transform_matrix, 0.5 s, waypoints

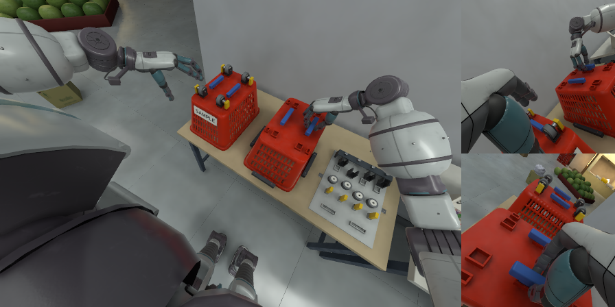R 666 -83 276, 1 1 -100, 14 99 1, 14, tips 21 39 153, 29 73 154, 6 74 155. L 481 430 417, 31 -29 -91, -68 60 -42, 119, tips 21 14 152, 30 -130 154, 6 -130 154. Base. Camera 107 31 809, 43 23 -87, 47 -88 0
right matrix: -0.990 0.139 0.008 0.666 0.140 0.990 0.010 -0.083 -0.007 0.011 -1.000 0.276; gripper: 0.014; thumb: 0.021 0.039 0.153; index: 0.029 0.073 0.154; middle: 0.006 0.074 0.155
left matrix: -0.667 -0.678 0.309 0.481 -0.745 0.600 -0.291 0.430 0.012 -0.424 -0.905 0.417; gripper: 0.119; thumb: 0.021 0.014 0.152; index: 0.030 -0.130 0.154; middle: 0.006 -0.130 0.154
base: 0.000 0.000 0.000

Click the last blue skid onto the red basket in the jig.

right matrix: -0.990 0.140 0.008 0.666 0.140 0.990 0.011 -0.082 -0.007 0.012 -1.000 0.257; gripper: 0.000; thumb: 0.024 0.070 0.141; index: 0.029 0.051 0.146; middle: 0.007 0.061 0.149
